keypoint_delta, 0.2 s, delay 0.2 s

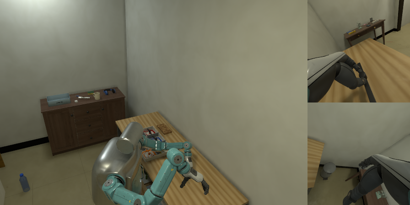R 224 867 751, 0 100 0, 98 0 -22, 96, tips 15 -12 123, 21 106 124, 4 106 125. L 294 1318 1298, -30 94 -16, -45 1 90, 7, tips 15 -30 124, 17 -60 126, 7 -44 63. Base. Camera 1406, 1 46 89, 100 -3 0

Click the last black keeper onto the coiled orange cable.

R500500500 L415498593505499483503499498t504481493i502520492m500499499 B500500500
